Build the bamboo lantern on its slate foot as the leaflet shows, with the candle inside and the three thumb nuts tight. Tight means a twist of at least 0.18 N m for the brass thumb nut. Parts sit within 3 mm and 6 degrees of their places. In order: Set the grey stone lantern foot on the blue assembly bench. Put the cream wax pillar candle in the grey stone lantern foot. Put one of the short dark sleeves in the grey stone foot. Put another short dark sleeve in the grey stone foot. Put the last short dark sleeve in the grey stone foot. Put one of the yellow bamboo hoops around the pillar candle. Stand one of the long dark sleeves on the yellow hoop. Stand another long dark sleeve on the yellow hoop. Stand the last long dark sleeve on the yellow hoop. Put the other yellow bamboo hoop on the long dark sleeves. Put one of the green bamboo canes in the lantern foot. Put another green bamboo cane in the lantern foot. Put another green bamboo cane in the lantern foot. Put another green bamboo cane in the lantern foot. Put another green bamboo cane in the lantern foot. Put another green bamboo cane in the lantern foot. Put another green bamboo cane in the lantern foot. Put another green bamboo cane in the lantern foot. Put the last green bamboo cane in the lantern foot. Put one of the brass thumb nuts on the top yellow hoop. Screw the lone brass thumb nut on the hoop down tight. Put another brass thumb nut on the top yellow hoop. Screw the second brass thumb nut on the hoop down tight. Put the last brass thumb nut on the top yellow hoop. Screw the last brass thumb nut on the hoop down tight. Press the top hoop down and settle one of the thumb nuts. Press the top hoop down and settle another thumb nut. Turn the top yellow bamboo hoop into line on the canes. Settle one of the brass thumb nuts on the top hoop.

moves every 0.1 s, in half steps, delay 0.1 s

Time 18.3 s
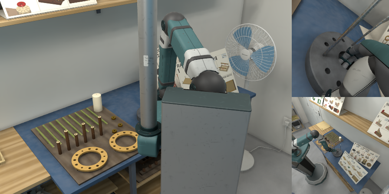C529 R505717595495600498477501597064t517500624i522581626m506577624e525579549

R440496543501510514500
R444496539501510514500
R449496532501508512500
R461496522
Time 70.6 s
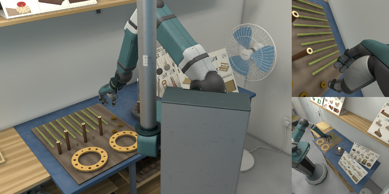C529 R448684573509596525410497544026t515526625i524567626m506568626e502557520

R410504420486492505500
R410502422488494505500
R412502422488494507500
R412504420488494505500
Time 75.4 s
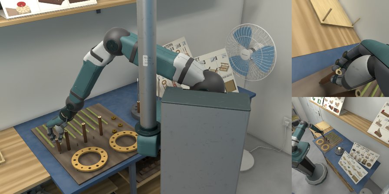C529 R395701527500600500406500535006t515536625i524558626m507558625e474579501

R502412502m499496498
R511400514500502500500i498494498
R521400529500506500500
R539418552500512500500
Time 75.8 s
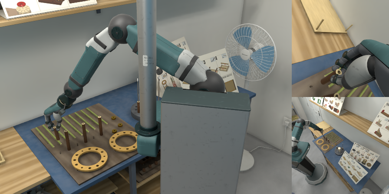C529 R396684528500600500407500536006t515537625i524558626m506558625e480566499

R554440574498516498500
R562458585498518498500
R564466589500520498500
R566468591500520500500
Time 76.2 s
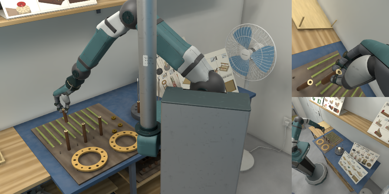C529 R406670541500600500411500546006t515537625i524558626m506557625e490556503

R568468591500520500500
R572468589500520500500
R576468585500520498500
R580466582500520500500
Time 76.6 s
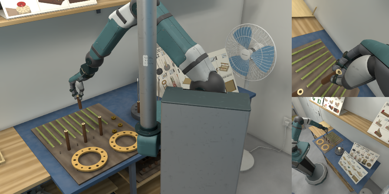C529 R420663560500600500419500558006t515537625i524558626m506557625e499551508

R582466578500520500500
R586468576500520498500
R588466574500520498500
R591466570502520500500
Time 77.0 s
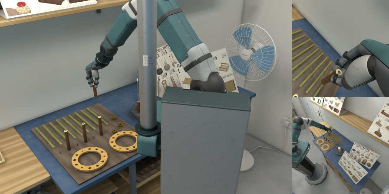C529 R436656576500600500429500570006t515537625i524558626m506557625e508546512

R593468566502520500500t500510497m500497499
R595466562500520500500
R597466557500520498500
R601466553500520498500
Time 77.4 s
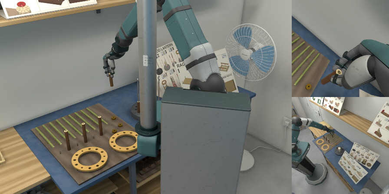C529 R455649590500600500440500580006t515537625i524558626m506558625e518542513

R603466551500522500500
R604466547500522500500
R606466543500522500500
R608466537500520498500
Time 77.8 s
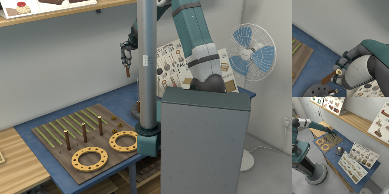C529 R476642600500600500453500588006t515537625i524558626m506558625e527539513

R608466533500520498500
R610468533500522500500
R608474531500522500500
R591500528500518498500
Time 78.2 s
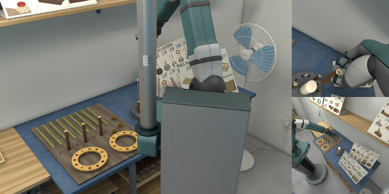C529 R498635607500600500468500595006t515537625i524558626m506558625e535536510

R571528521500512498500
R543540514500508498500
R518536507
R508522502
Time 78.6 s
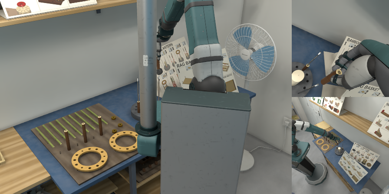C529 R512638612500600500478500597006t515537625i524558626m506558625e539536513

R504508498
hold
hold
hold
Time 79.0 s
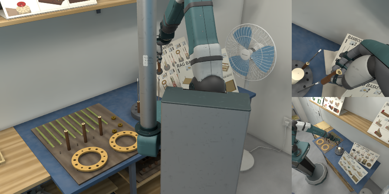C529 R513641612500600500478500598006t515537625i524558626m506558625e539537515

R498504502
R498508502t499509497i499493497
R498512502
R498512502
R498512502500500500500
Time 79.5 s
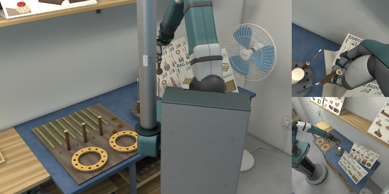C529 R512643612500600500478500597006t514536625i524557625m506558625e538538516

R500510502
R500510500
R500512500t502510497
R500512500
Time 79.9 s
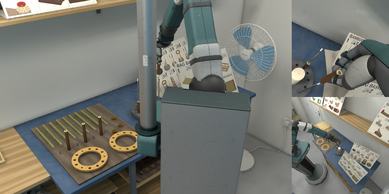C529 R512645613500600500478500597006t513536624i524557625m506558625e538539517

R500512500
R500512500
R500512500
R500510500
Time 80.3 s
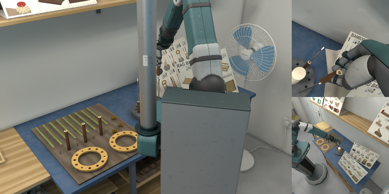C529 R512648613500600500478500597006t514536625i524557625m506558625e538540519

R502512498
R500500500
hold
hold
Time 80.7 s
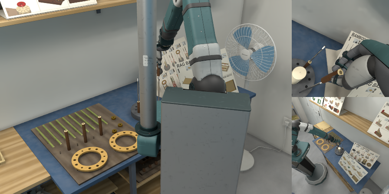C529 R512649613500600500478500597006t514537624i524557625m506558625e537540519

hold
hold
hold
R502490498
R502480498
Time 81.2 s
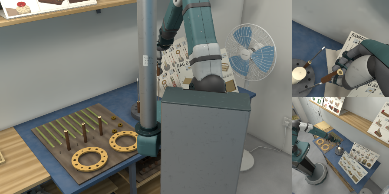C529 R512648613500600500478500597006t514537624i524557625m506558625e537540519

R502476498
R500478500
R500478502
R500480502
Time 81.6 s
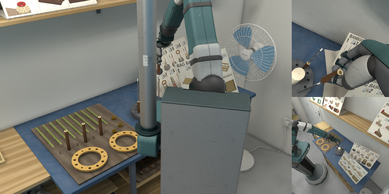C529 R512644612500600500478500597006t514537624i524557625m506558625e538538516

R500488500
Rt503510497m500495498
hold
R500500500
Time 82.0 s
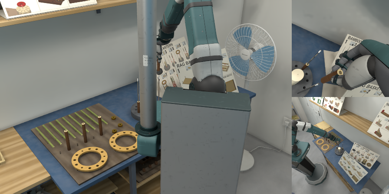C529 R512641613500600500478500597006t514537624i524557625m506558625e538538515

hold
R502504498
R502508500
R502510500
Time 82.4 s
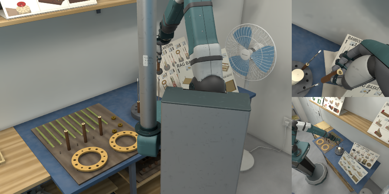C529 R512642612500600500478500597006t515536625i524557625m506557625e538538515

R502510500
R502512498
R502512498
R502510500
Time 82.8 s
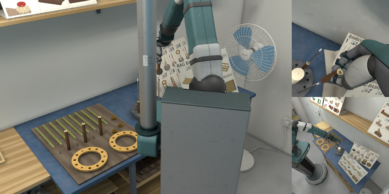C529 R513644612500600500478500598006t515536625i524557625m506557625e538538516

R502510500
R502510500
R500510500
R500510500
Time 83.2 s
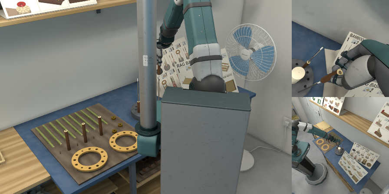C529 R513646612500600500478500598006t515536625i524557625m506557625e538539517

R500512498
R500512498
R500510500
R500508502
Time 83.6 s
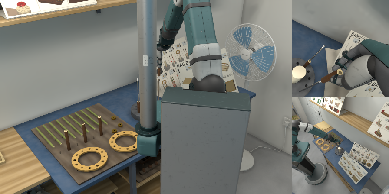C529 R513649612500600500478500598006t515536625i524557625m506557625e538540519

R500510500
R500510500
R502510500
R502506500
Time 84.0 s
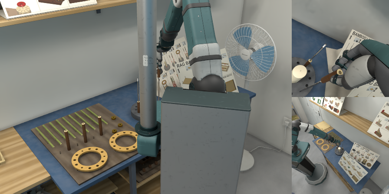C529 R513651612500600500478500598006t515536625i524557625m506557625e537541520

hold
hold
R498514498t501509498i499495499m500497499
R498528498500502502500t500508498
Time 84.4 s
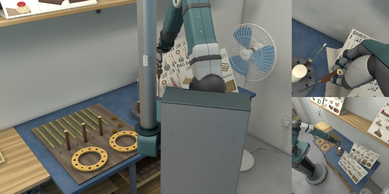C529 R513652612500600500478500598006t515536625i524557625m506557625e537541520

R500534498500508506500t500507498i499495499
R502534498501516512500t500506498i499496499m500498499
R502536498501522516500
R502536498501526520500
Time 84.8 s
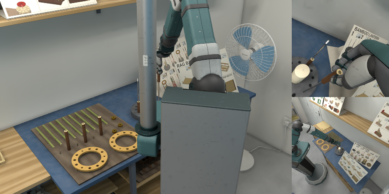C529 R513658612496600500484499599006t515536625i524557626m506558625e537543523

R504536500501528522500t501505499
R504538500501530524500i499497499
R502540498501528524500
R502540498501528522500
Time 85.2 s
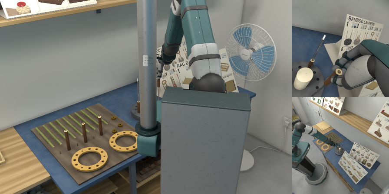C529 R513666612480598503504498600007t515536625i524558626m506558625e537547528

R502546498501524520500
R502556498501520518500
R500566500500512510500
R500574500500504504500
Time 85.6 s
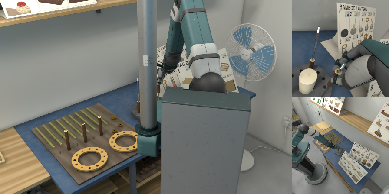C529 R513676612467594508522500597007t515536625i524558626m506559626e536552534

R500580500
R500580500
R500570500500500500500
R500556500
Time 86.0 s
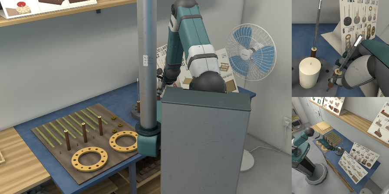C529 R513692612465593509524500597007t515536625i524558626m506559626e534564543

R500538500
R500524500
R500512500
hold
